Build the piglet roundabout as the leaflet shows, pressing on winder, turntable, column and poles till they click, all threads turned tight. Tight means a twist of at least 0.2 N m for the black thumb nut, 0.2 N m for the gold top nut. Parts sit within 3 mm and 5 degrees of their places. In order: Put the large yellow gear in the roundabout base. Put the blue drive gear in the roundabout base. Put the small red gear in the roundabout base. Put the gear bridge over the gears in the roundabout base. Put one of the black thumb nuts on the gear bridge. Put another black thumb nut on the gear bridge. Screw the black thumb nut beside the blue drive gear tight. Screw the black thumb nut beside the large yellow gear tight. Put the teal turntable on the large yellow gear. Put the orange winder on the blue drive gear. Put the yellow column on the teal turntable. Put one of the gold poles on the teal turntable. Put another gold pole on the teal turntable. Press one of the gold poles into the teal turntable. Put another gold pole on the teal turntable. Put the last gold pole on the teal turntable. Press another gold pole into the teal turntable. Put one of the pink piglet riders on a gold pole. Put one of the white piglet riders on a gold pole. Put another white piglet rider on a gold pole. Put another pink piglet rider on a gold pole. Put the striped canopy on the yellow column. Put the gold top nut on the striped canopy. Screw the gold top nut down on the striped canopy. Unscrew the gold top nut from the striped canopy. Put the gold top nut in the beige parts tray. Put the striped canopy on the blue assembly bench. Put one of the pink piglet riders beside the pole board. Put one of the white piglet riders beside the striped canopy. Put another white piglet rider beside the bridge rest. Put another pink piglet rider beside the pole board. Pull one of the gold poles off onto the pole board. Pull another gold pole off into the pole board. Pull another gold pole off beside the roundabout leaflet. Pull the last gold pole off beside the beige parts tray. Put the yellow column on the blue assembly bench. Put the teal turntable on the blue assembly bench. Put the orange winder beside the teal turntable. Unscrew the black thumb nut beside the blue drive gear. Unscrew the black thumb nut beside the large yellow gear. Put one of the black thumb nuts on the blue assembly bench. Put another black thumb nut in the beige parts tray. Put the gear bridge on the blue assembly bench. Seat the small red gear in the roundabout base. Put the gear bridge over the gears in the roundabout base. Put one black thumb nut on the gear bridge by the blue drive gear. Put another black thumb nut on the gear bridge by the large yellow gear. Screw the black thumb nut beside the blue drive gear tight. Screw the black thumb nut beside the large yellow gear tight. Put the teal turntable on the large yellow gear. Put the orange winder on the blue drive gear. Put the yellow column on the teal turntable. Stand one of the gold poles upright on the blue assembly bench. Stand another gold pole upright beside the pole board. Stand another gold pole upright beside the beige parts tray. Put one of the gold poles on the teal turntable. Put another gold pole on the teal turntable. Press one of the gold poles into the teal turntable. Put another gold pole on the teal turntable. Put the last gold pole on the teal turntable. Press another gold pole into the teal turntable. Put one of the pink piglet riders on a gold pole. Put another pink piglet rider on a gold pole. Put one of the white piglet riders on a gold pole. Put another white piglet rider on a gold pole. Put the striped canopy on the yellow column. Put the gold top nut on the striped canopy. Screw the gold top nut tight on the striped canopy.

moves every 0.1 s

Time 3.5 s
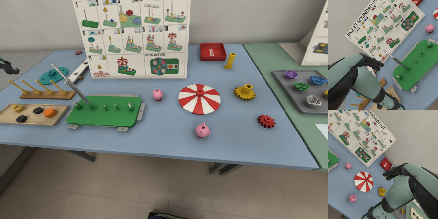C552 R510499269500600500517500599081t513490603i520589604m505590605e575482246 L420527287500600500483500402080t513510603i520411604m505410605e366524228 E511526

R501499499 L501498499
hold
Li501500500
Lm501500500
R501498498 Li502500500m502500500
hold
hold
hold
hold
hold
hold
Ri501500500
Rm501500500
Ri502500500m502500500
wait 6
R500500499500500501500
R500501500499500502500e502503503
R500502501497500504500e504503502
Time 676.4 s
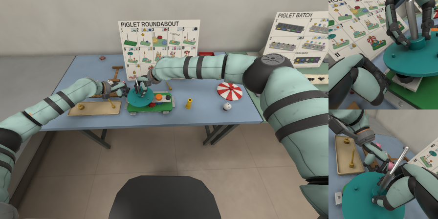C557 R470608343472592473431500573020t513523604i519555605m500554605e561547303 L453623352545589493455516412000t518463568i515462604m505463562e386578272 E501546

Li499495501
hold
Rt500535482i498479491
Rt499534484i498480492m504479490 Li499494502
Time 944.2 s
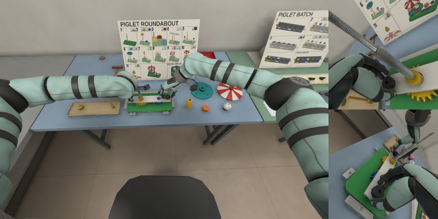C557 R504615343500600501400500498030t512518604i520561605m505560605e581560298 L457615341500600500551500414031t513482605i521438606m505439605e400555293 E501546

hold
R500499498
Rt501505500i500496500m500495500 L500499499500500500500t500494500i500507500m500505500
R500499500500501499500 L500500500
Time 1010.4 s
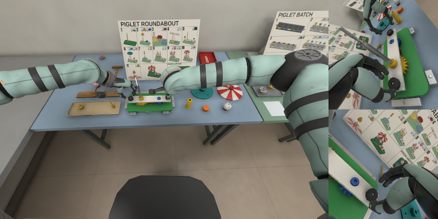C557 R505609344499600500499500600041t512513604i520566605m506566605e574544301 L456610341500600501414500450032t513483604i520439606m505439605e386547281 E501546

R533488512499494507500 L482476481500495500500
R544497517498492509500 L475481474500493500500
R549502519498491510500e545506480 L470485470499491500500
R549504520498491510500e540505479 L467487468499491500500
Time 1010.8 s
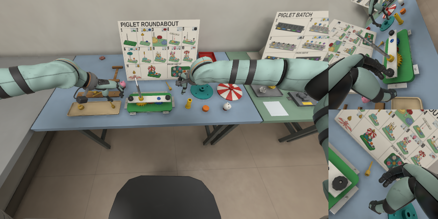C557 R524609352486599496486502599041t512513604i520566605m506566605e593545294 L444602330500600501420500440032t513483604i520439606m505439605e376539269 E501546

R549504520498491510500e532506481 L467488467499491500500
R549505519498491510500 L470490470499492500500
R549504520499492510500 L474491476499493500500
R549504521499492510500 L485494485499496500500
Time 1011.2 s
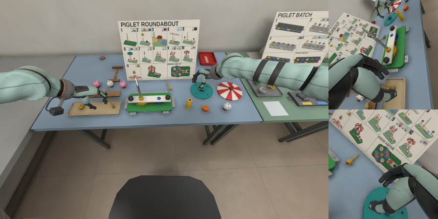C557 R545611361472596490473502596041t512513604i520566605m506566605e606547287 L432598319500600500428500431032t513483604i520439606m505439605e370531252 E501546

R547504520499491509500 L495497494
R535508514500493508500
R521512508500495506500
R510508503
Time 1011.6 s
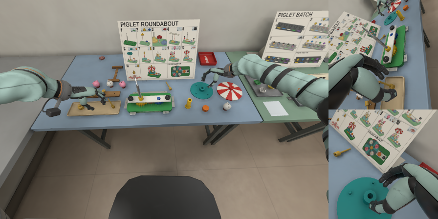C557 R558615367463592486464500593041t512513604i520566605m506566605e607558284 L431598319500600500428500431032t513483604i520439606m505439605e369530250 E501546

R502501499500499500500
hold
hold
hold
hold
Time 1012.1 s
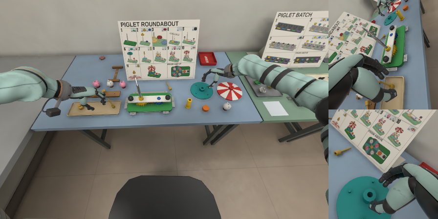C557 R558615367464592486464500593041t512513604i520566605m506566605e607558284 L431598319500600500428500431032t513483604i520439606m505439605e369530250 E501546

hold
R499498499
hold
hold
hold
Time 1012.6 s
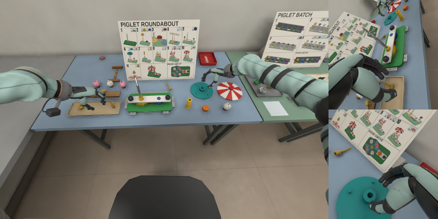C557 R558615367464592486464500593041t512513604i520566605m506566605e607558284 L431598319500600500428500431032t513483604i520439606m505439605e369530250 E501546

R497509498
R493519497500500501500
R493519497
R494514497
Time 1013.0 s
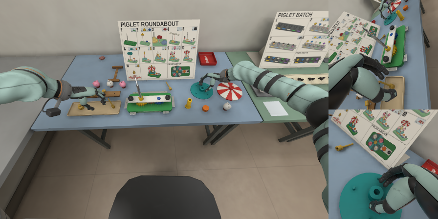C557 R555623366463592486464500593041t512513604i520566605m506566605e605563284 L431598319500600500428500431032t513483604i520439606m505439605e369530250 E501546

R496507497
hold
hold
hold
Rt501503500i500497500m500498500
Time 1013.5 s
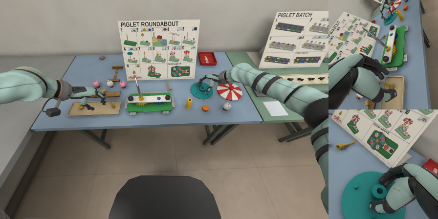C557 R554624366463592486464500593041t512513604i520566605m506567605e605564284 L431598319500600500428500431032t513483604i520439606m505439605e369530250 E501546

Rt501505500i500495500m500495500
hold
Rt500504500i500496500m500495500
Rt500504500i500496500m499495500
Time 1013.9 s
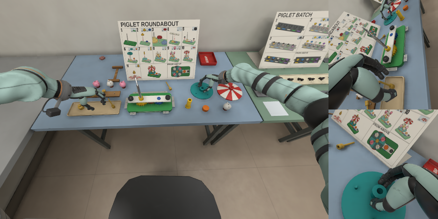C557 R554624366463592486464500593031t513518604i520561605m506562605e605564284 L431598319500600500428500431032t513483604i520439606m505439605e369530250 E501546

Ri500496500
Rt500503500i500496500m500495500
Rt500503500i500496500
Rt500504500i500496500m500496500
Rt500501500i499500500m500499500
